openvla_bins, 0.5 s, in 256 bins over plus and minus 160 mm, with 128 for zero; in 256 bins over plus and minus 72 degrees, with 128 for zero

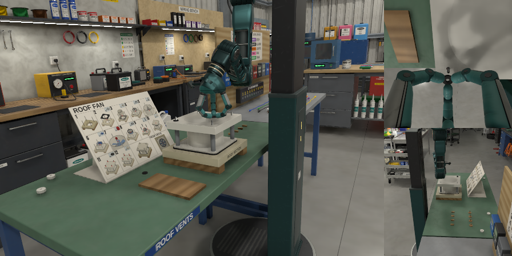R 79 -36 1035, 6 96 26, 89 -17 42, 16, tips 0 -16 136, 14 8 136, -14 8 135. Base. Camera 1233, -6 -96 -26

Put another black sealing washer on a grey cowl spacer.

125 130 132 128 128 128 2 128 128 128 128 128 128 128 128 128 128 128 128
